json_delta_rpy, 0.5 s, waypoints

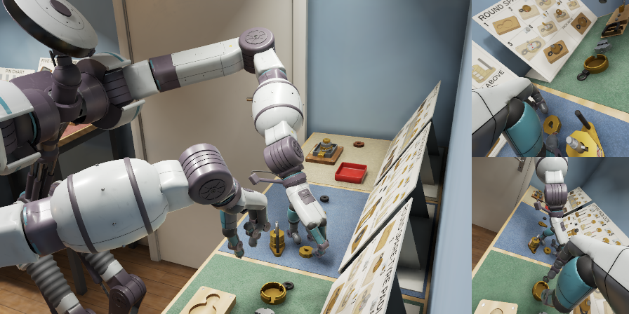R 750 -87 154, 1 1 -100, 17 98 2, 11, tips 21 36 153, 23 80 155, 8 55 93. L 788 144 13, 2 0 -100, -91 42 -2, 30, tips 24 -23 134, 25 -93 136, 9 -54 93. Camera 1203 -790 726, -51 76 -40, 84 54 -5

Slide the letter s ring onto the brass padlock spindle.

{"right": {"position": {"x": 0.0, "y": 0.1, "z": 0.1}, "thumb": {"thumb_x": -0.1, "thumb_y": 0.1, "thumb_z": 0.0}, "index": {"index_x": -0.2, "index_y": 0.3, "index_z": 0.0}, "middle": {"middle_x": 0.7, "middle_y": -0.1, "middle_z": -0.3}}, "left": {"position": {"x": 0.2, "y": 0.4, "z": -18.6}, "rotation": {"roll": 0.0, "pitch": -0.1, "yaw": -0.1}, "thumb": {"thumb_x": 0.0, "thumb_y": 0.1, "thumb_z": 0.1}, "index": {"index_x": 0.0, "index_y": -0.1, "index_z": 0.0}, "middle": {"middle_x": 0.0, "middle_y": -0.3, "middle_z": -0.3}}}
